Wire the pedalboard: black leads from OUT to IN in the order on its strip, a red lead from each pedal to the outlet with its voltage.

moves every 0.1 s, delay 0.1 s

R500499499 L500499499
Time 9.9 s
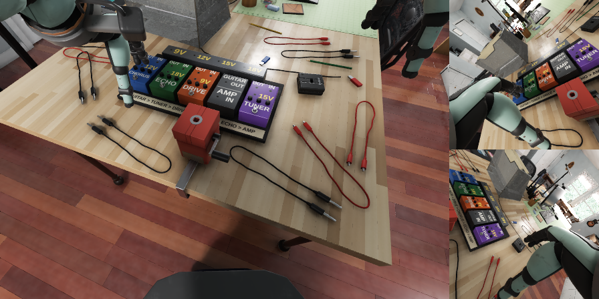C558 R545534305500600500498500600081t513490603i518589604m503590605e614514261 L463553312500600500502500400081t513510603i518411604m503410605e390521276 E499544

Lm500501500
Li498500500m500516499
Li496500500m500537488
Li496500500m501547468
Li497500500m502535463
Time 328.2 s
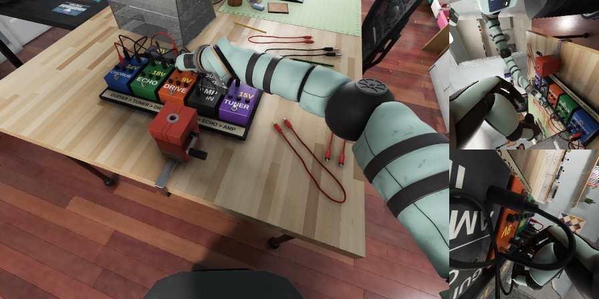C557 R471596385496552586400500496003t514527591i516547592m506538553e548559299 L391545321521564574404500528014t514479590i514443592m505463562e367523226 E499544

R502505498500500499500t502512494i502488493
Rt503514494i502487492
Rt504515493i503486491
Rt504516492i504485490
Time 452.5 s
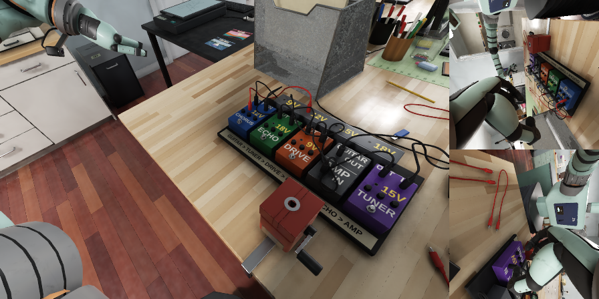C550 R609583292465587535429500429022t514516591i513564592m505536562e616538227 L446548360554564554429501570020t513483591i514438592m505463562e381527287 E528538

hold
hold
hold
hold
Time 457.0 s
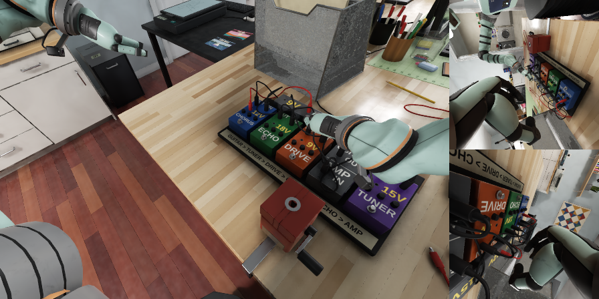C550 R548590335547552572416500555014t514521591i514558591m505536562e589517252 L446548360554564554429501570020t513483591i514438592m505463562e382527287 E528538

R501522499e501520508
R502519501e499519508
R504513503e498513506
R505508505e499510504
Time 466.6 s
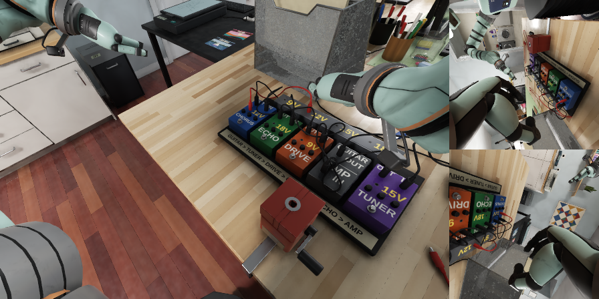C550 R543561327547552571417500555015t514520590i514559591m505537563e582494238 L447548360554564554429501570020t513483591i514438592m505463562e382527287 E528538

R500499498 B500501499
B496509492
B489522480
B485532471
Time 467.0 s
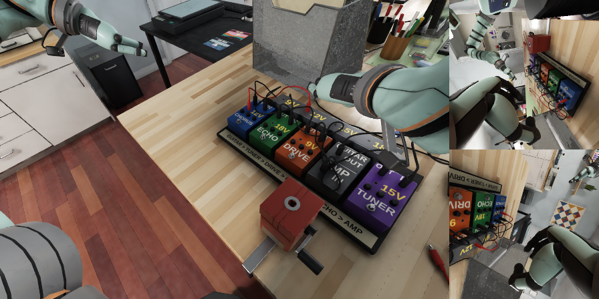C550 R542562327547552571417500555015t514520590i514559591m505537563e581494239 L446547359554565554429500570020t513483591i514438592m505463562e380527286 E528538

B484533470
B487526477
B494513488
B498510490
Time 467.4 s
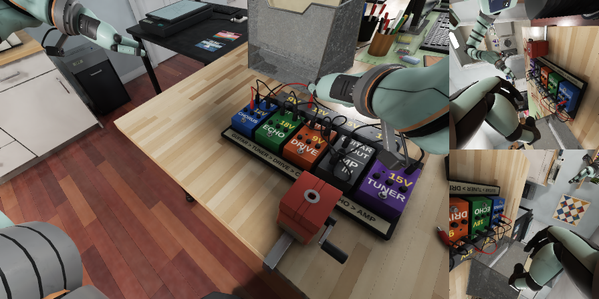C550 R544561327548551571416501555015t514520590i514559591m505537563e586495239 L447548360555564554429501570020t513483591i514438592m505463562e385527287 E528538

B497521481
B495536468
B493547458
B492554453
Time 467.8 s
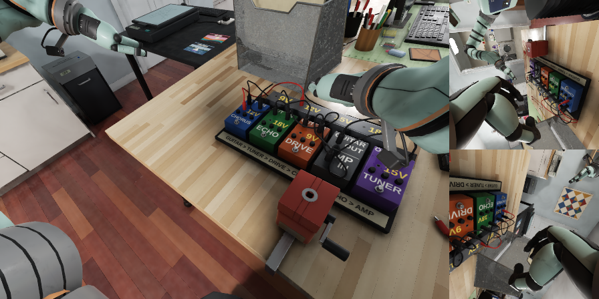C550 R542562328547552572416499555015t514520590i514559591m505537563e581494240 L446547360553565555429500570020t513483591i514438592m505463562e379527285 E528538

B492554454
B493548458
B494536467
B497522479
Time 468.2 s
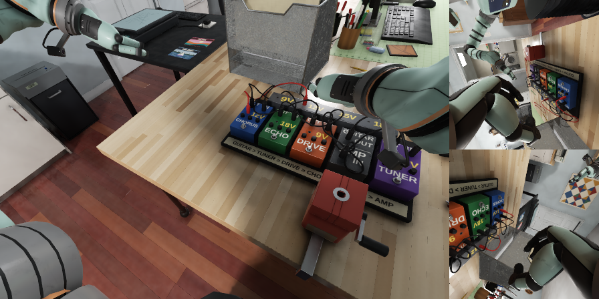C550 R544562327547552571417501555015t514520590i514559591m505537563e585495238 L447548360554564554429501570020t513483591i514438592m505463562e384527286 E528538

B500510490
B504512490
B510524479
B516537467
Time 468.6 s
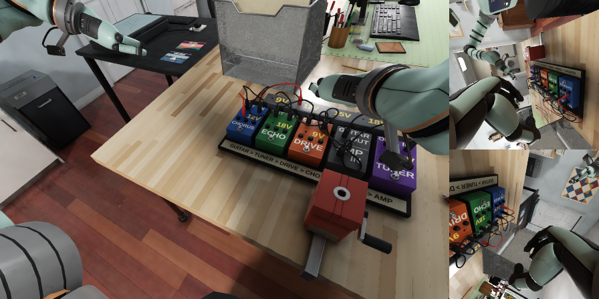C549 R543561328547552572417499555015t514520590i514559591m505537563e582495240 L447546360554564555429500570020t513483591i514438592m505463562e380527287 E528538

B519544461
B519545460
B516538466
B510526477
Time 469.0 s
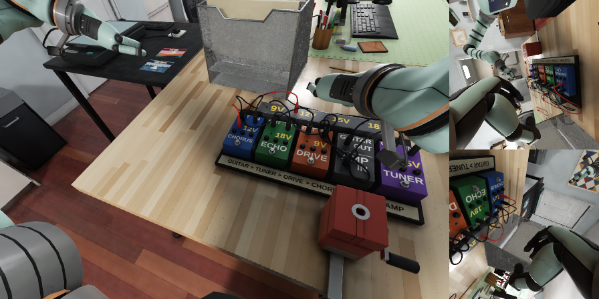C550 R543562327547552571416501555015t514520590i514559591m505537563e585495237 L447549360554564554429502570020t513483591i514438592m505463562e384527282 E528538

B504511490
hold
hold
hold
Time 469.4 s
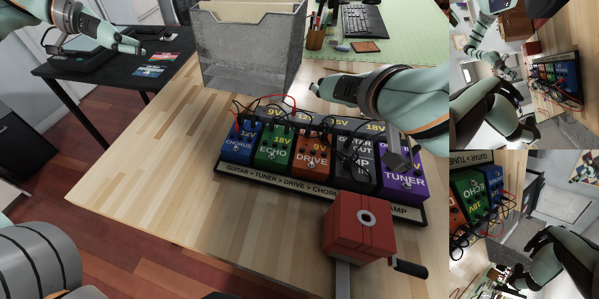C550 R543561327547552572417500555015t514520590i514559591m505537563e582495239 L447547359554564555429500570020t513483591i514438592m505463562e381527287 E528538

hold
hold
hold
hold
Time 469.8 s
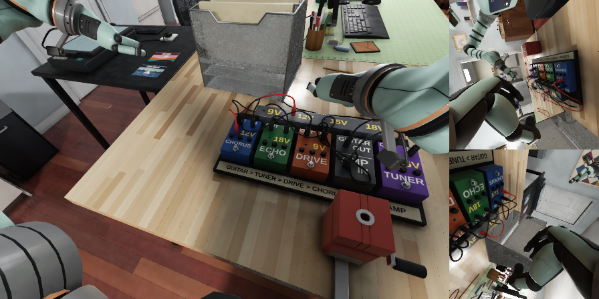C550 R543562327547552571417500555015t514520590i514559591m505537563e582494238 L446548360554564554429501570020t513483591i514438592m505463562e382527286 E528538

hold
hold
E498500
E483500
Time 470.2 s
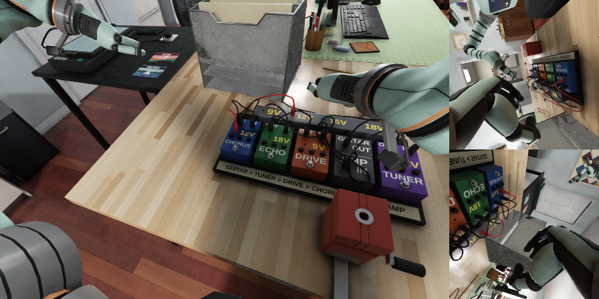C550 R543561327547552571416500555015t514520590i514559591m505537563e582495239 L446547360554564554429501570020t513483591i514438592m505463562e381527287 E528538

E455500
E421500
E392500
E374500
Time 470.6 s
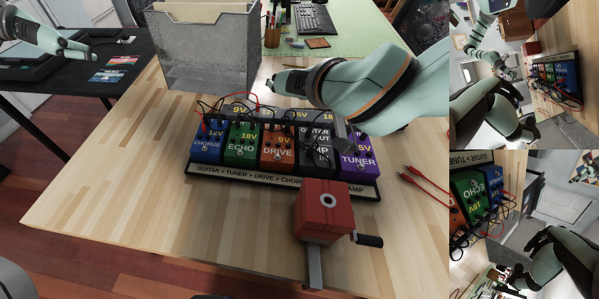C551 R513561336526552582405500530015t514520590i514559591m505537563e575494262 L412547341537564567412501548020t513483591i514438592m505463562e369527253 E511538

E370500
E382500
E407500
E442500
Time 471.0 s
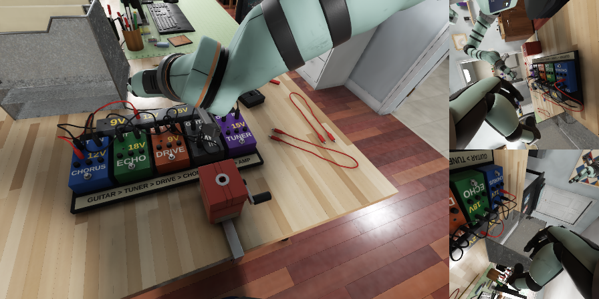C551 R461562332486552584401500484015t514520590i514559591m505537563e550495293 L369548290503564576400501503020t513483591i514438592m505463562e370527193 E484538

hold
hold
hold
hold
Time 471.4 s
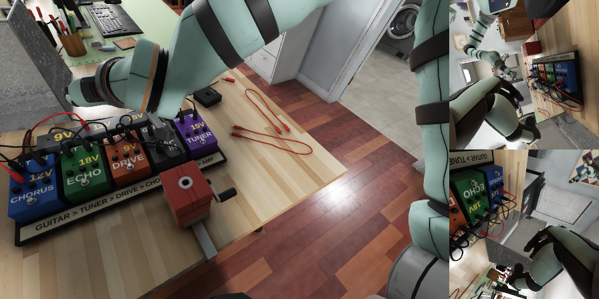C550 R447562326474552582405500470015t514520590i514559591m505537563e540495300 L361548271492564576401501489020t513483591i514438592m505463562e376528175 E476538

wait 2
R505500500499502501500t500497500i500502500
R508501502497504503500t499492501i499508500
R514503505494506505500t499488502i499513503
R520506508491509507500t499486507i499514507
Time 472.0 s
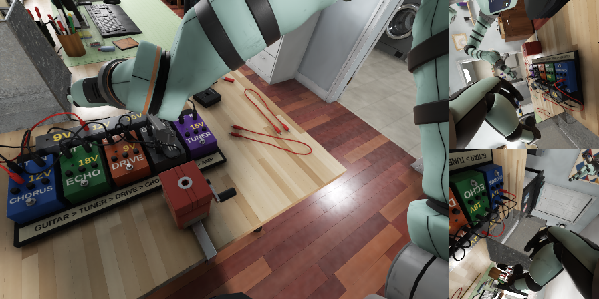C550 R448563326476553581404498473019t514517591i514561592m505537563e541496301 L361548271492564576401501489020t513483591i514438592m505463562e376528175 E476538

R525509510488512509500i499510506
R529510511487514511500i500505504
R531510512486515511500t499497502e526515511
R531510512486515511500
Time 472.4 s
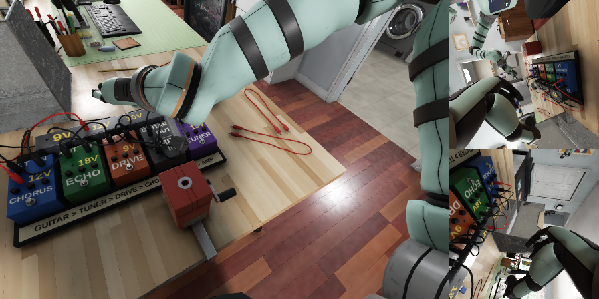C550 R460568331482565574402479495040t513504597i513576599m505537563e554504308 L361548271492564576401501489020t513483591i514438592m505463562e376528175 E476538

R531511512486515511500
R531511512486515511500
R531511512486516511500
R531511512486516511500e525515502
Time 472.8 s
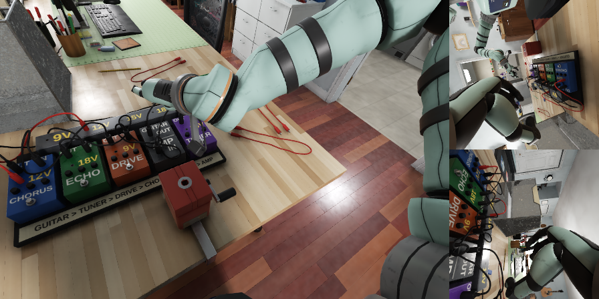C550 R472573336485576563408466519041t512503598i513576599m505537563e564510310 L360548271492564576401501489020t513483591i514438592m505463562e376528175 E476538

R531511512486515511500e526513499
R532511512486515512500e527513497
R532511513486515512500
R532512513485515511500
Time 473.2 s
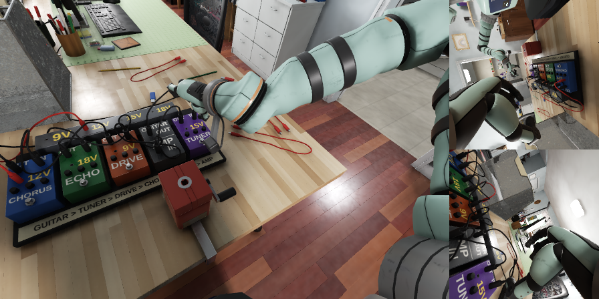C550 R485578340484586549423458548041t512503598i513576599m505537563e577516309 L360548271492564576401501489020t513483591i514438592m505463562e376528175 E476538

R531512512485515511500
R531511512486515511500
R532511513486515511500
R532512512486515511500e519507490
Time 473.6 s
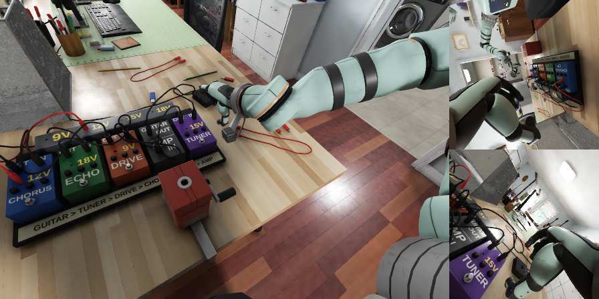C550 R498584346478592533444460573041t512503598i513576599m505537563e589522306 L360548271492564576401501489020t513483591i514438592m505463562e376528175 E476538

R532512512486515511500
R532512512486515511500
R532512512486515511500
R532512512486515511500
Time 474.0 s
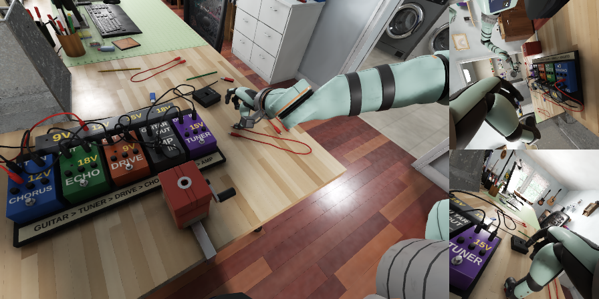C550 R512591351467593519470471591041t512503598i513576599m505537563e598525301 L360548271492564576401501489020t513483591i514438592m505463562e376528175 E476538

R532512512486515511500
R531513512486515510500
R527515510488513509500
R521517507491510507500
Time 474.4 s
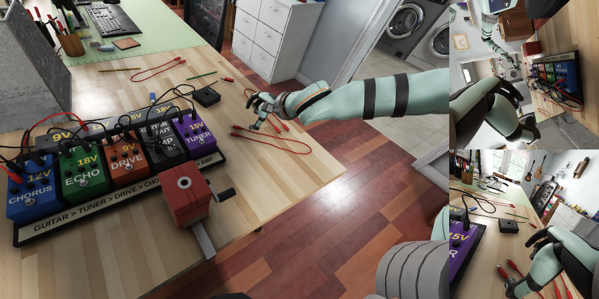C550 R525597356455589508495489599041t512503598i513576599m505537563e604528296 L360548271492564576401501489020t513483591i514438592m505463562e376528175 E476538

R515517505494507505500
R509515503496504503500
R504512500498502501500
R501508499
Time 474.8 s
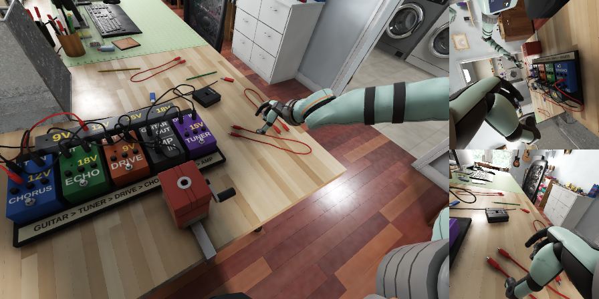C550 R532604359448585504507500600041t512503598i513576599m505537563e605530296 L360548271492564576401501489020t513483591i514438592m505463562e376528175 E476538

hold
hold
hold
hold
hold
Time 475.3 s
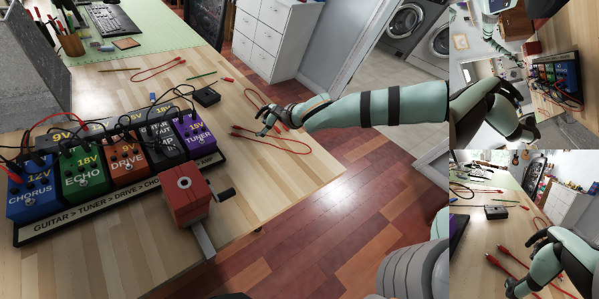C550 R532607359448585504508500600041t512503598i513576599m505537563e604531297 L360548271492564576401501489020t513483591i514438592m505463562e376528175 E476538

R500499500
hold
hold
hold
R497501499e495499505
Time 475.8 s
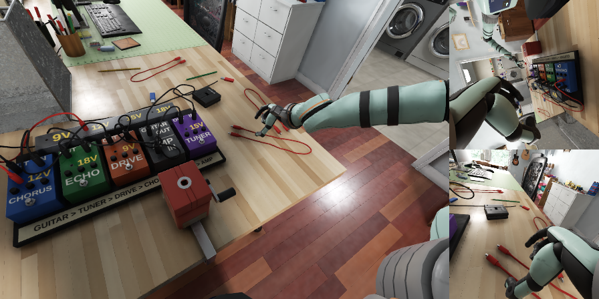C550 R532607359448585504508500600041t512503598i513576599m505537563e604531297 L360548271492564576401501489020t513483591i514438592m505463562e376528175 E476538

R492504499e491500509
R486508498500499500500
R481513498
R479515498
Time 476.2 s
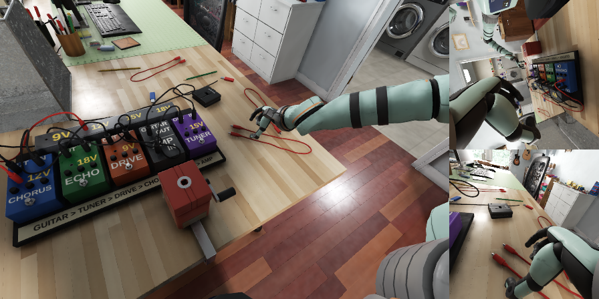C550 R527610359448586503507500600041t512503598i513576599m505537563e601532300 L360548271492564576401501489020t513483591i514438592m505463562e376528175 E476538

R480515498
R485514498501499500500
R491513498
R496511499
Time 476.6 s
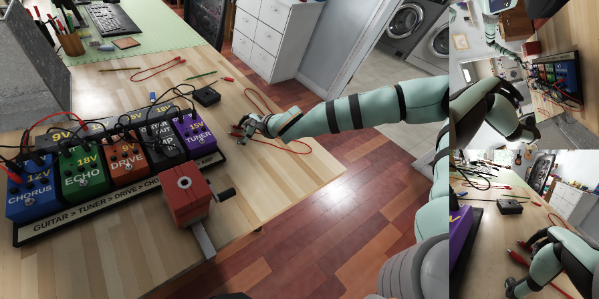C550 R519618358448586503506500600041t512503598i513576599m505537563e595538307 L360548271492564576401501489020t513483591i514438592m505463562e376528175 E476538

R499509499
R500507499
R500504499t501502497i500498497
R500503497t500504500i500496500m500500499
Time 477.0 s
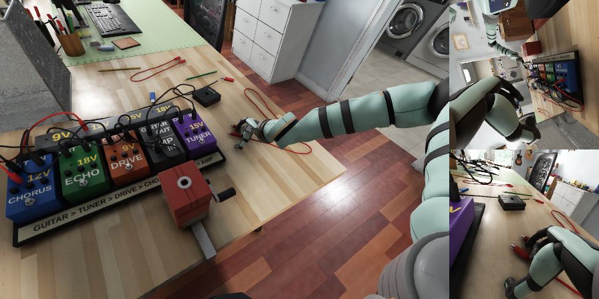C550 R518621358448586503506500600041t513502598i513576599m505537563e594540308 L360548271492564576401501489020t513483591i514438592m505463562e376528175 E476538

R499504496t500509500i501492500m500500497
R498504496t500514499i501486499
R498505496t500515498i501485497m500500497
R498506497t499511499i500489498m500500497
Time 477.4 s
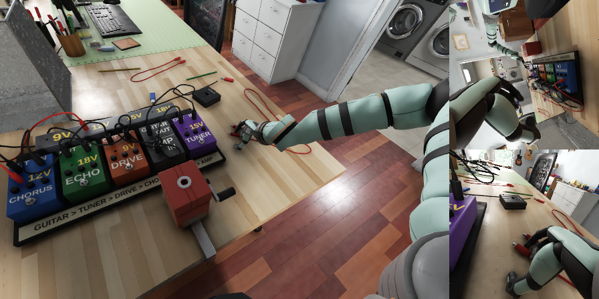C550 R517622357448585504506499600024t515514596i514564597m505537560e593541309 L360548271492564576401501489020t513483591i514438592m505463562e376528176 E476538

R498506499t499506499i500495499
R500505500t498507494i500494493m500500497
R501505501t498507493
R501504503i500496495m500500498
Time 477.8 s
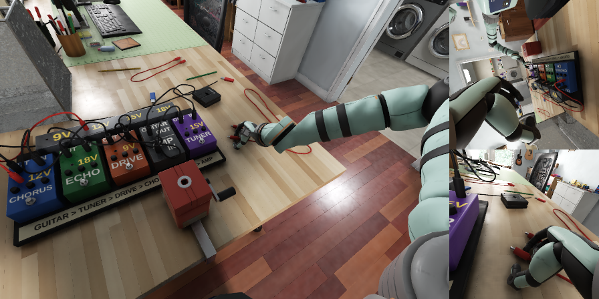C550 R517623357448586503506500600013t516521592i514557592m505537557e593542309 L360548271492564576401501489020t513483591i514438592m505463562e376528176 E476538

R502501503t498501499i500500499m500500498
R503500503t499499501i500502501m501500500
R503500503t499498502i499503502m500500507
R502500504500500500500t498498502i499502502m500501506
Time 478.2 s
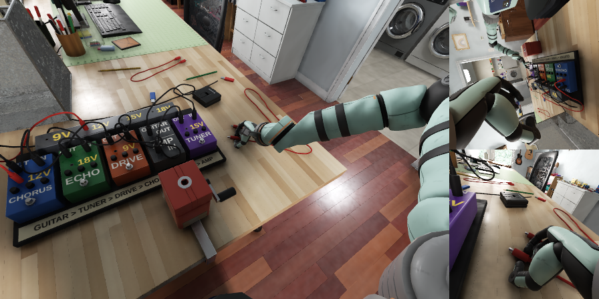C550 R517624358448585503506500600011t516522589i515556589m506537555e593542309 L360548271492564576401501489020t513483591i514438592m505463562e376528175 E476538

R502500504t499501502i500499502m500500506
R502501504t499502500i500499501m500500502
R502501504t499507498i501495499m500499499e495498503
R502501504t499512496i501492497m500500497e495499503
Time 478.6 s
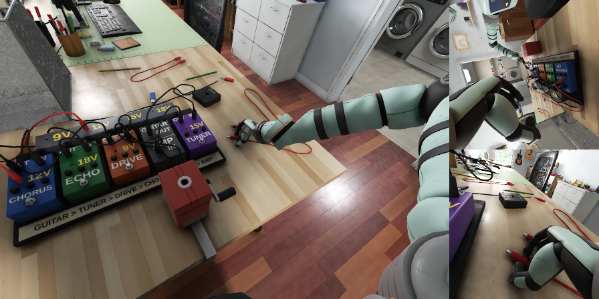C550 R517624360448585503506500600011t516522590i515555591m505537562e592542310 L360548271492564576401501489020t513483591i514438592m505463562e376528175 E476538

R501501503i501492497
R501500501t500508498i501494498m500500497
hold
Rt500506498i501494498m500500497
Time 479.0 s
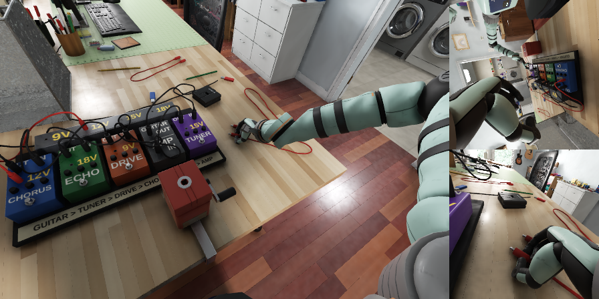C550 R518624360448586503506500600001t515530588i515550589m505537558e591541310 L360548271492564576401501489020t513483591i514438592m505463562e376528175 E476538

Rt500507498i501493498
R501499500i501492497m500500497
R501496500t501508497
R501489499
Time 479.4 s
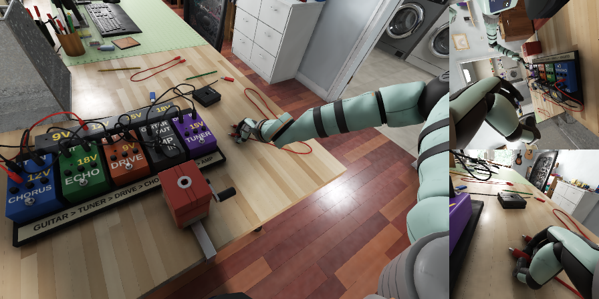C550 R518623360448586503506500600000t515530589i515550590m506537555e591541310 L360548271492564576401501489020t513483591i514438592m505463562e376528175 E476538

R501480499t501505499i501494498m500501498
R501469499t501502500i501497499
R500459499
R501454500t501503499e505472489
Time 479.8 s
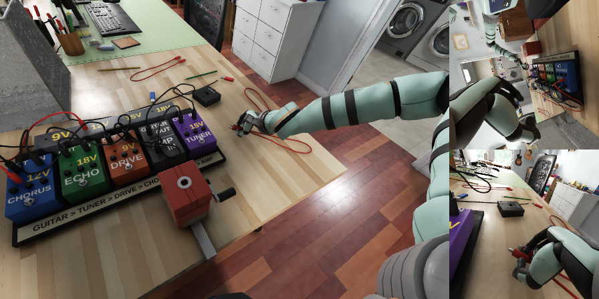C550 R518613360448586503506500600001t515530590i515550591m505538553e593536307 L360548271492564576401501489020t513483591i514438592m505463562e376528175 E476538

R501452499t500505498i500496498e505474488
R500452499i500495498e506476487
R500454500t501505498
R500461500i501496498
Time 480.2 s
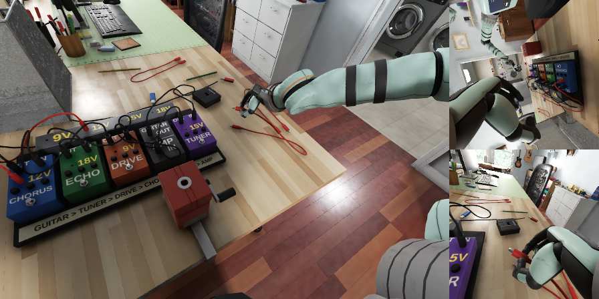C550 R518593361448586503506500600001t514530590i515550591m505538553e596525302 L360548271492564576401501489020t513483591i514438592m505463562e376528175 E476538

R501473499
R501483499
hold
hold
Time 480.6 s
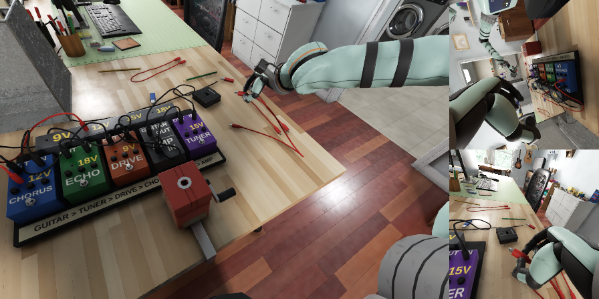C550 R518583361448586503506500600001t515530590i516550591m505538553e599521298 L360548271492564576401501489020t513483591i514438592m505463562e376528175 E476538

hold
hold
hold
hold
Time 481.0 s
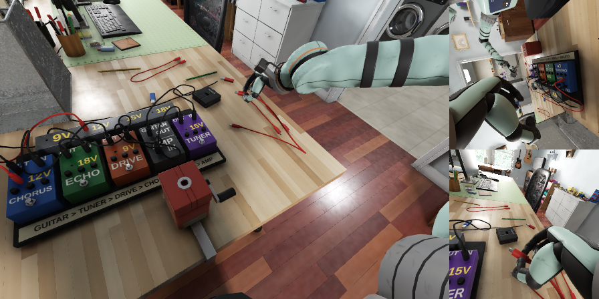C550 R518583361448586503506500600001t515530590i516550591m505538553e599521298 L360548271492564576401501489020t513483591i514438592m505463562e376528175 E476538

hold
hold
hold
hold
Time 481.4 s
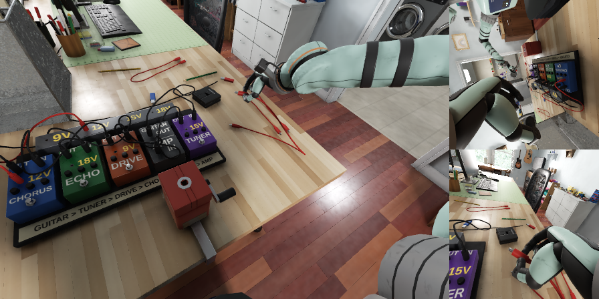C550 R518583361448586503506500600001t515530590i516550591m505538553e599521298 L360548271492564576401501489020t513483591i514438592m505463562e376528175 E476538

hold
R499496499502498500500
R498493498504496499500
R495489498507493497500
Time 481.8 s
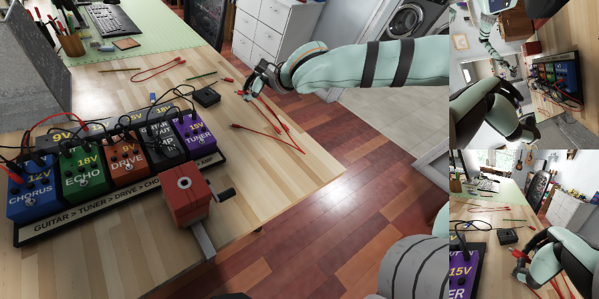C550 R517582361448586504504498600001t515530590i516550591m505538553e599521298 L360548271492564576401501489020t513483591i514438592m505463562e376528175 E476538

R492485497510490495500
R490482496513487494500
R488480496515484494500
R487481496516483494500
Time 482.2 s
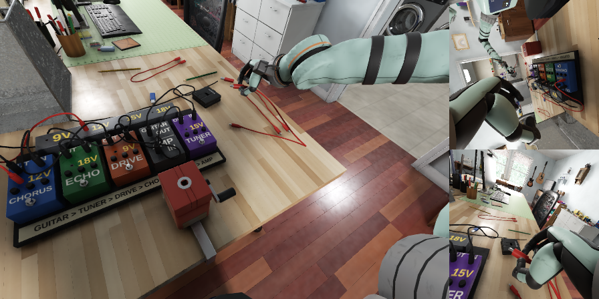C550 R513576360454588510486482597001t515530590i516550591m505538553e599520297 L360548271492564576401501489020t513483591i514438592m505463562e376528175 E476538

R488482496517483493500
R488484495517483493500
R488486495516483494500e496496501
R487487495516483494500
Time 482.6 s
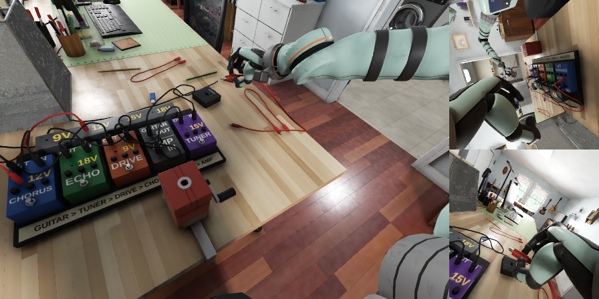C550 R507569358460589522459461583001t515530590i516550591m505538553e599520297 L360548271492564576401501489020t513483591i514438592m505463562e376528175 E476538

R487489496516483493500
R488491496516483493500
R489493496516483494500
R489494495516483494500
